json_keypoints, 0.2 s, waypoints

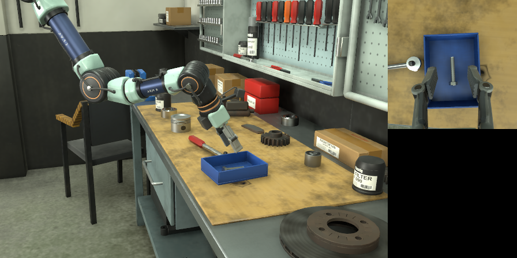R 332 490 94, -4 50 -86, 100 8 0, 50. Camera 1348 53 474, -91 29 -29, 30 95 -1
{"arm": {"points": [336.8, 429.9, 197.3, 297.6, 487.5, 93.6, 367.0, 493.1, 93.9]}}

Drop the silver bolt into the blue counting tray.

{"arm": {"points": [337.4, 429.2, 217.1, 281.0, 485.2, 113.3, 384.2, 493.1, 113.1]}}
